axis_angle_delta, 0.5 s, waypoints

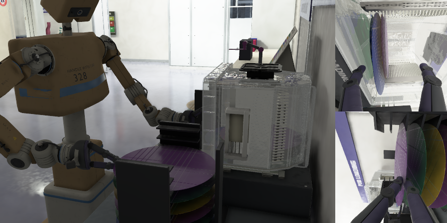R 455 -435 1046, 98 20 0, 0 0 -100, 0, tips 0 21 144, 0 33 158. L 640 26 1008, 96 -26 3, -3 2 100, 126, tips 0 75 146, 0 -69 148. Base. Camera 885 -1255 1455, -31 91 -29, 95 32 -2

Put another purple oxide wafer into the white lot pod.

right position: 0.0 0.0 -0.1; rotation: -0.62 0.79 -0.05 0.1; thumb: 0.0 2.9 -2.3; index: 0.0 -3.5 -0.5
left position: -1.7 -1.1 0.1; rotation: 0.61 0.68 -0.41 0.5; thumb: 0.0 -0.1 0.0; index: 0.0 -1.8 -0.8
base: 0.0 0.0 0.0
